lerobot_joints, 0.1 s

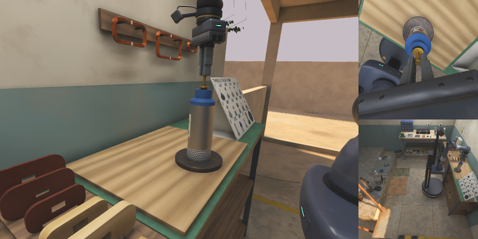R joints 0 15 83 0 83 130, 455 3 287, -1 -1 -100, 77 -64 0, 13. Torso joints 492. Base. Camera 237 497 281, 50 -83 -25, -85 -52 4
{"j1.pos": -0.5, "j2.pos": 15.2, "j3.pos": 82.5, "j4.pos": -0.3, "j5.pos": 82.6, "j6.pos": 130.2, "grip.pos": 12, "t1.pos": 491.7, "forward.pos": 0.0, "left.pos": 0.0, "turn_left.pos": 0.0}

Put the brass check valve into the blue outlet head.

{"j1.pos": -0.5, "j2.pos": 15.8, "j3.pos": 84.1, "j4.pos": -0.3, "j5.pos": 80.5, "j6.pos": 130.3, "grip.pos": 8, "t1.pos": 491.7, "forward.pos": 0.0, "left.pos": 0.1, "turn_left.pos": 0.0}
